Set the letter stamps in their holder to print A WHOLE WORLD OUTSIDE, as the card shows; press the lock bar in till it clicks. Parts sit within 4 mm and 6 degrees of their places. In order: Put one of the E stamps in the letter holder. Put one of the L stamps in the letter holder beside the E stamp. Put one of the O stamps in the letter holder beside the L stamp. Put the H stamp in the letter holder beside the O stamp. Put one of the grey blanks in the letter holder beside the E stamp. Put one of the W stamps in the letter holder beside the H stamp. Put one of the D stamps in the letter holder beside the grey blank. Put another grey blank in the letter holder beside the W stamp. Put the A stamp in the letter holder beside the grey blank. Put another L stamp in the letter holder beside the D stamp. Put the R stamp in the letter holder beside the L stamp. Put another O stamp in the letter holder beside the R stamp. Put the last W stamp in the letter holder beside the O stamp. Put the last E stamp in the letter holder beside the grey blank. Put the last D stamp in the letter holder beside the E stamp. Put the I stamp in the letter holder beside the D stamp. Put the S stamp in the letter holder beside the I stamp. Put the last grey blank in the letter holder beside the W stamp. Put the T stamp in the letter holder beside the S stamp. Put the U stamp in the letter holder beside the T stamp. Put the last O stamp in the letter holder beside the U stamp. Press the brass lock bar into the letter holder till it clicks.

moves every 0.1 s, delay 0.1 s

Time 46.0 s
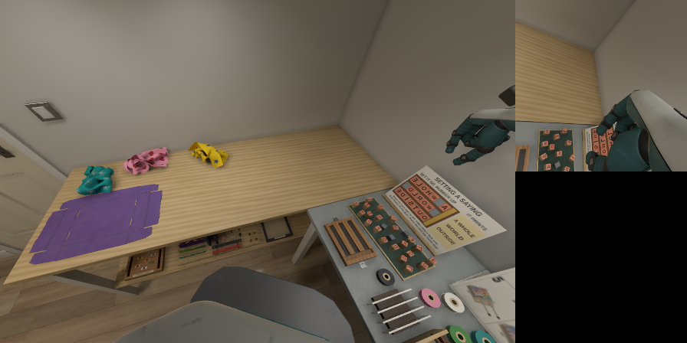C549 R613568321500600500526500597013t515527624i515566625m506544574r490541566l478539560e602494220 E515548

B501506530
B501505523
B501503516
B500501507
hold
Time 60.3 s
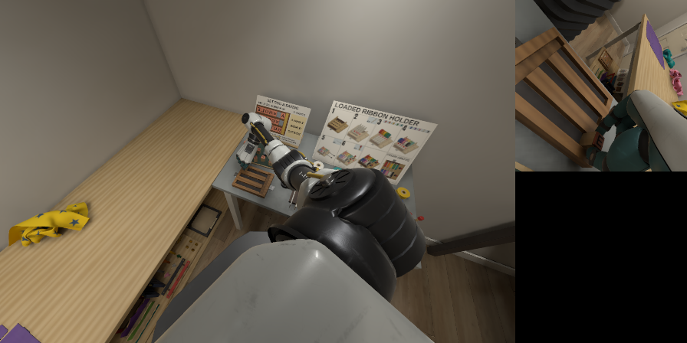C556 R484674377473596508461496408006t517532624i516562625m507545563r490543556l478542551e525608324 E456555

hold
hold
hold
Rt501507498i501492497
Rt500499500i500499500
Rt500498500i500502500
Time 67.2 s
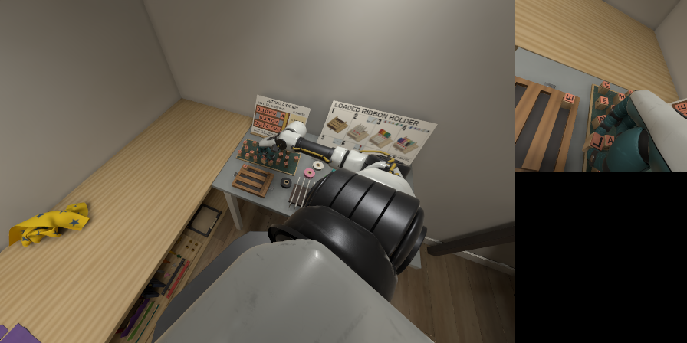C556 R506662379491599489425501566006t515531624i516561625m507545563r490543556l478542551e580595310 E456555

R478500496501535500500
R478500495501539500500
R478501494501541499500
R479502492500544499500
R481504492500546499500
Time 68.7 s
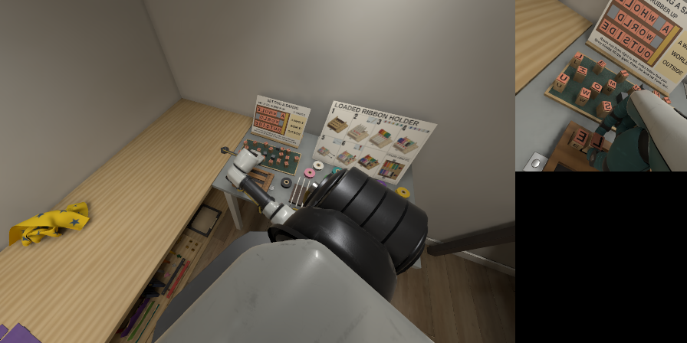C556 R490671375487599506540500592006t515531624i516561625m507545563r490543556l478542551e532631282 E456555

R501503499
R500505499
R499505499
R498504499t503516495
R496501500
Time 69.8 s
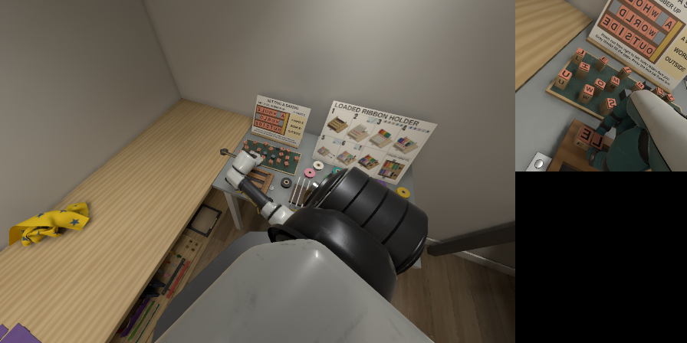C556 R489674375487599506541500591006t516531624i516561625m507545563r490543556l478542551e530631282 E456555

R499498499t500498500i500502500
Rt500497500i500502500
hold
Ri500501500
Ri500501500m500499503r500498502l500499502
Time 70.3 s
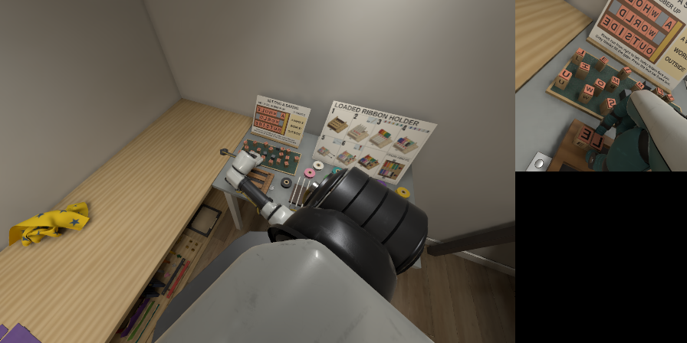C556 R489674375487599506541500591011t516528624i516564625m507545563r490543556l478542551e530631282 E456555

Ri499502500m500499507r500499504l500499503
R500493499t499499500i499502500m499499509r500498507l501498506
R500484499m500498504l500500504
R509479501499496499500i500501500m500499503r500500504l500500502
R527481504498489496500m500500502r500500502l500500502
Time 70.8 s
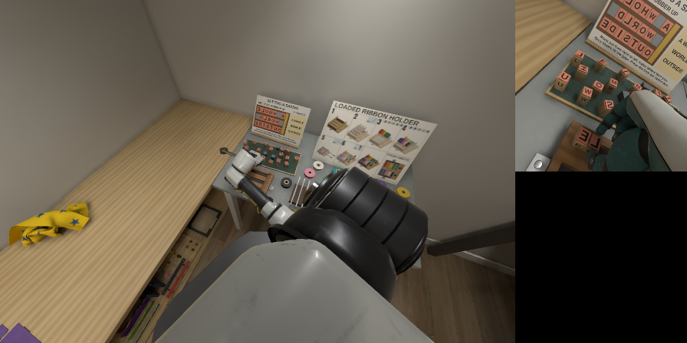C556 R489671375487599506541499591012t515528624i515566625m506543571r490541562l478540556e530631282 E456555

R543487507497483493500m499502503r500500502
R551492508498479491500m500501502
R553495508498478491500m500501502r500500502l500500501
R553497507499477490500r500499501l501500501
R551499507500478490500r500499501
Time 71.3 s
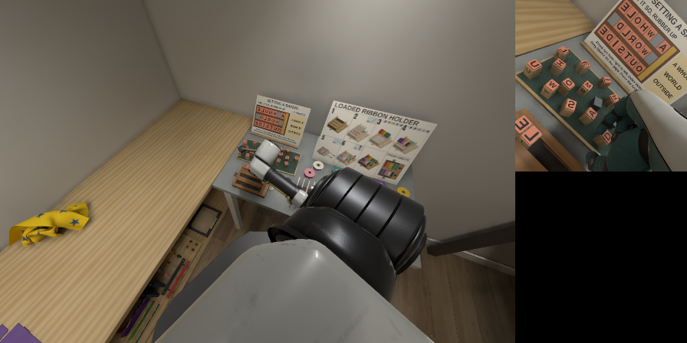C556 R508666378497600501516500599013t515527624i515567625m506543573r490541565l478540558e559622290 E456555

R549501506501479491500l501500501
R540504505501483493500l500499501
R525509503500489496500
R513509501500494498500
R504504500
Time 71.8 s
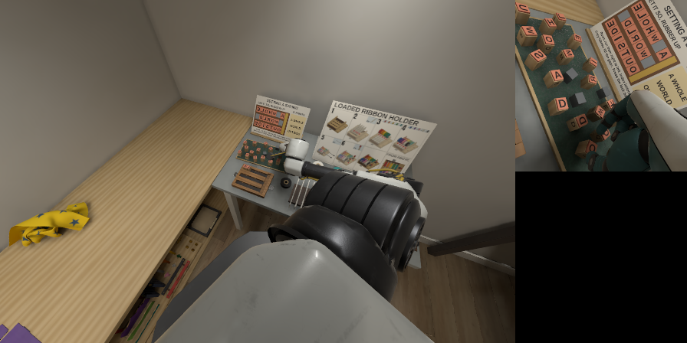C556 R534668381513599503478500598013t515527624i515567625m506544574r490540566l479539559e585598298 E456555

R500500500
hold
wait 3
R499499500
hold
hold
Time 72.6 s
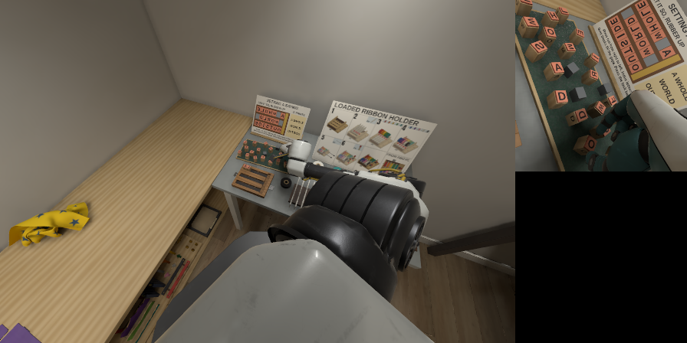C556 R535670381513599503476500597013t515527624i515567625m506544574r490540566l479539560e586598298 E456555

R498505500
R497511500500501499500
R497512500
R498508500
R499504500
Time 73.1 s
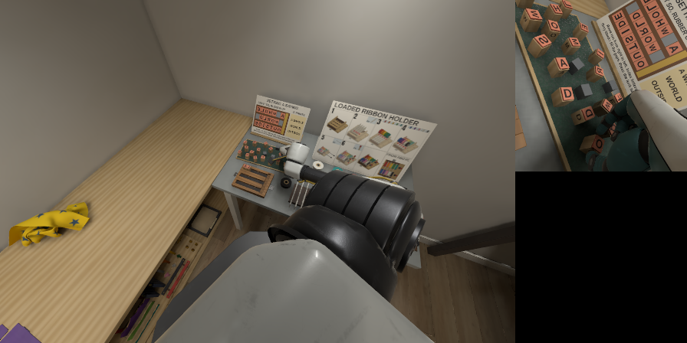C556 R535674381514599503477501597013t515527624i515567625m506544574r490540566l479539560e582604295 E456555

hold
hold
hold
Rt500504500i500496500
hold
Ri500496500
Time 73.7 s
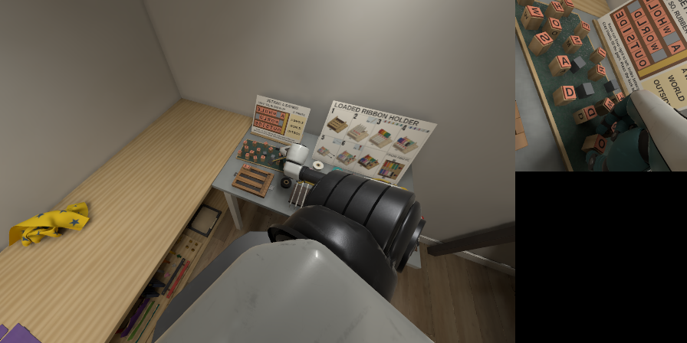C556 R535675382514599503477500597011t515529624i515565625m506544574r490540566l479539560e581605295 E456555

Rt500503500i500496500
Rt500499500i500499500
Rt501506498i501494498m500500499r500500499l500500499
Rt501512496i502488496m500500497r500500497l501500497
Rt501517495i502485495
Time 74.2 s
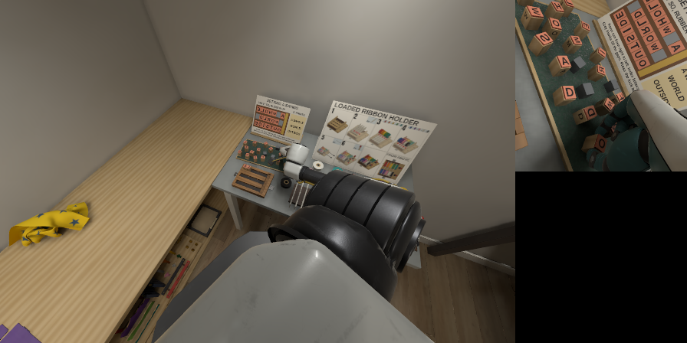C556 R535675382514599503477500597008t515530624i516563625m506544574r490540566l478539559e581605295 E456555

Rm500500497r500500497l501501497
R499498500i502485495m500500497r500500497l501501497
Rm500500497r500500497
Rm500500497r500500497l500500498
R499492499
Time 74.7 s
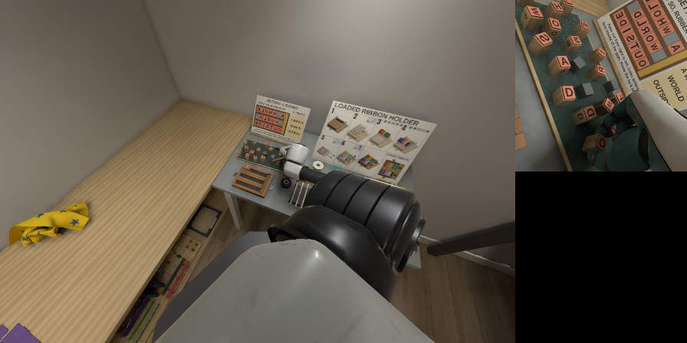C556 R535675382514599503477500597006t515532624i515562625m507544569r490540561l479540554e581605295 E456555

R499482500t502515495m500500497r500501497l500500498
R496474499500501500500
R491471498500503500500m500500497l500501498
R482477496500507500500
R470486495500513500500m500501498r499501499l500501499
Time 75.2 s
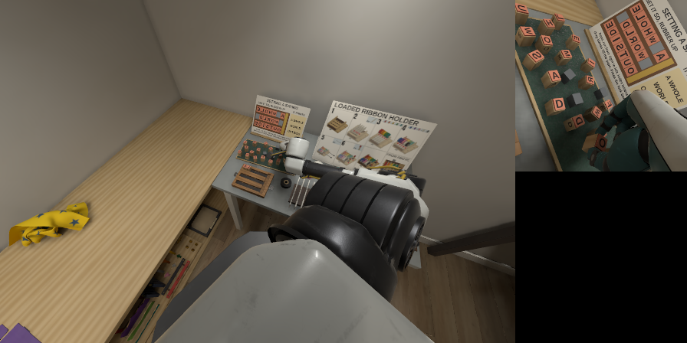C556 R533665381514599503480500598006t515532624i515562625m507544565r490541557l479540552e586597299 E456555

R460493493500517500500
R454496491500518499500
R450499490500520499500m500500499r500502499l500501500
R445501490500523499500
R445504490500523499500
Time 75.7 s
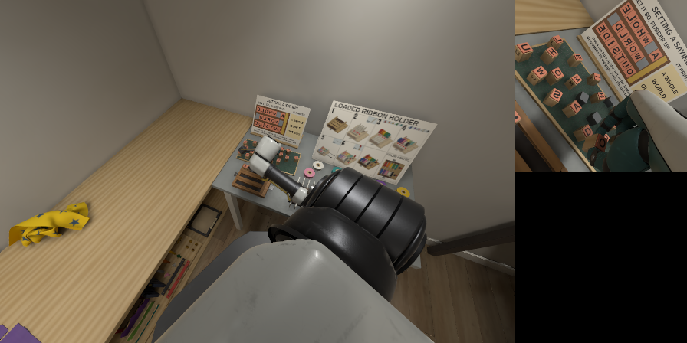C556 R511662377514599498513500599006t515532624i515562625m507545563r490542556l478542551e556623291 E456555

R447509490500522499500
R461515492500516499500
R482520496500507500500
R497518498
hold
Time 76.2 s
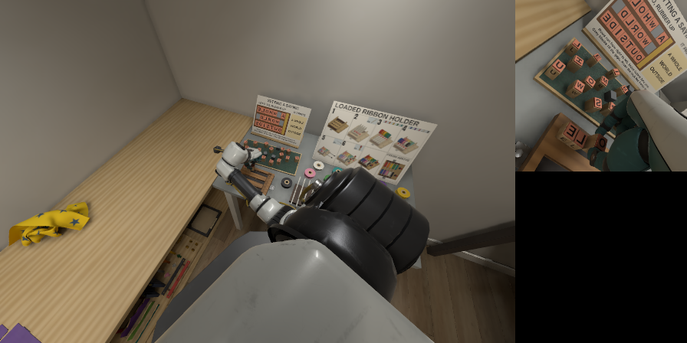C556 R493669374514599494540500592006t515532624i515562625m507545563r490543556l478542551e522629287 E456555

hold
hold
hold
R499499499
hold
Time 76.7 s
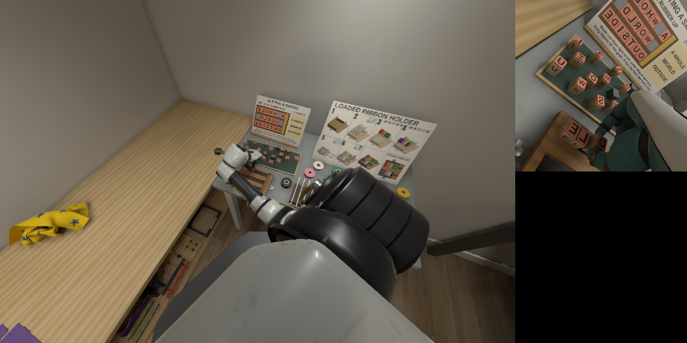C556 R493671373514599494540500592006t515532624i515562625m507545563r490543556l478542551e521630287 E456555

R499500499501500499500
R498500498502500499500
R498500498
R499500499
R500502500
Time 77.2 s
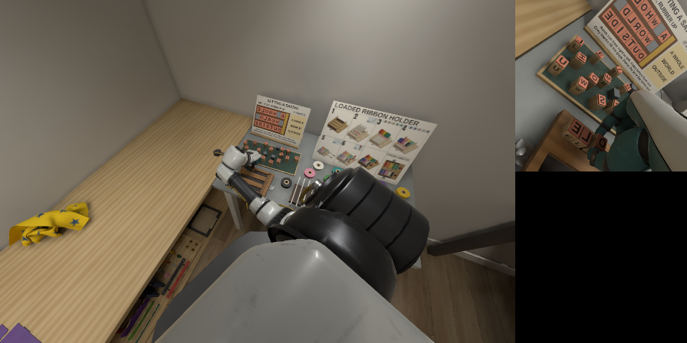C556 R492672373514599496540498592006t515532624i515562625m507545563r490543556l478542551e520630286 E456555

R500503500
R499504499
R498503499
R497501500
hold
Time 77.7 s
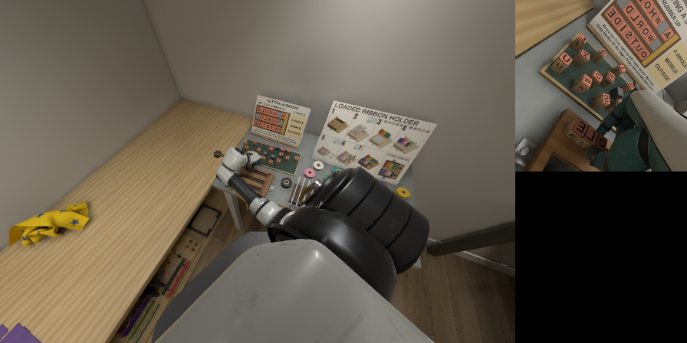C556 R492674373514599496540498592006t515532624i515562625m507545563r490543556l478542551e520630286 E456555

R498499500
hold
hold
Rt502511497i502488496
Rt501504499i501496499
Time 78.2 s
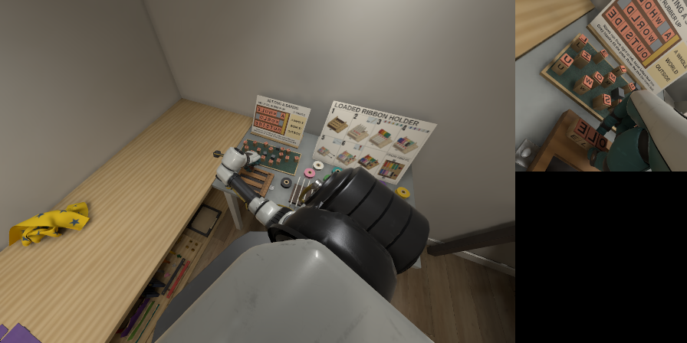C556 R491674374514599496540498592006t515532624i515562625m507545563r490543556l478542551e519630286 E456555

Rt500499500i500501500
Rt500497500i500503500
hold
hold
Rt500499500i500501500m500499502r500499502l500499501
Rt500499500i500501500m500499506r500497503l501498503
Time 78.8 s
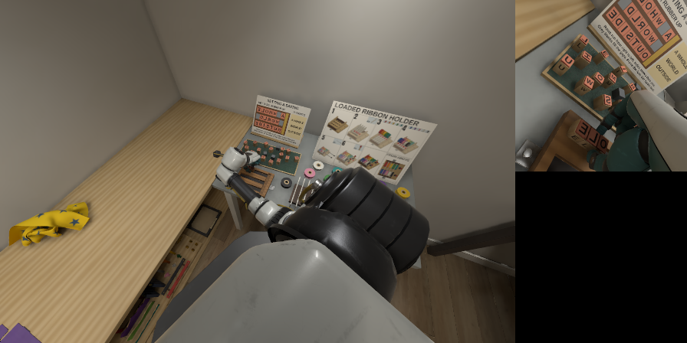C556 R491674374514599496540498592011t515529624i515565625m507545563r490543556l478542551e519630286 E456555

R500496499t500498500r500498506l501497504
R500488499499500500500i500501500m500500504r500499505l501499505
R500480501498497500500m499500502
R497479511498484499500m499500502r500500502l500499502
R495484520499469498500m500500502r500500502l500500502
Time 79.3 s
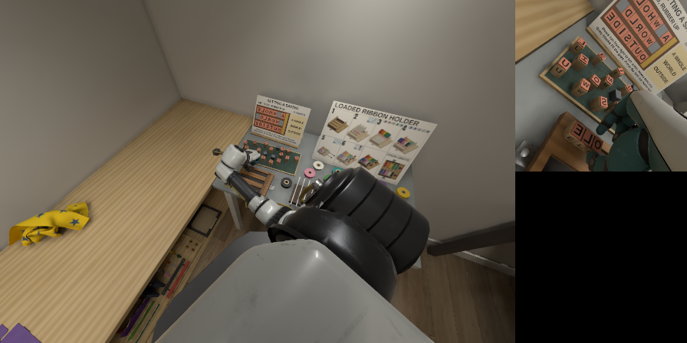C556 R491672374514599495539499592013t514527624i515566625m507544569r490541562l479539556e520629287 E456555

R494490526500460498500m500500502r500500502
R494494528500456497500m500500502r500500502l500500502
R493497528501455497500m500500502r500500502
R493498528501456498500m500500502
R494498528502456498500m500500502
